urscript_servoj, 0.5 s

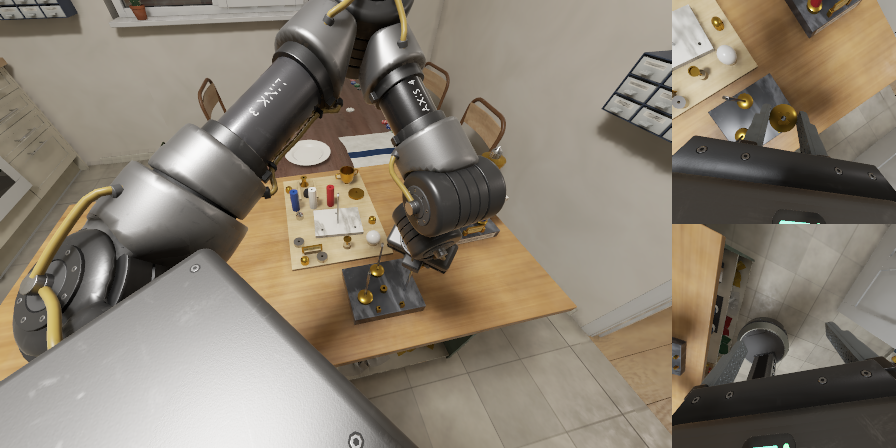R joints 127 39 -128 100 -73 25 145, 527 -352 265, 0 0 -100, 0 -100 0, 110. L joints 115 7 -119 132 -71 -18 39, 463 125 176, 44 6 -90, 13 -99 0, 37. Torso joints 756. Base. Head 41 48. Camera 110 51 631, 51 44 -74, 65 -76 0
servoj([2.2227, 0.6884, -2.2393, 1.7508, -1.2663, 0.4417, 2.5333]) # right
rq_move(0) # right
servoj([2.0133, 0.1233, -2.0804, 2.3076, -1.2346, -0.3123, 0.6788]) # left
rq_move(169) # left
set_torso([0.756])
set_base([0.000, 0.000, 0.0000])
set_head([0.7109, 0.8344])

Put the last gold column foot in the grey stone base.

servoj([1.9826, 0.1176, -2.0966, 2.2983, -1.2355, -0.3450, 0.6786]) # left
rq_move(182) # left
set_base([0.000, 0.000, 0.0004])
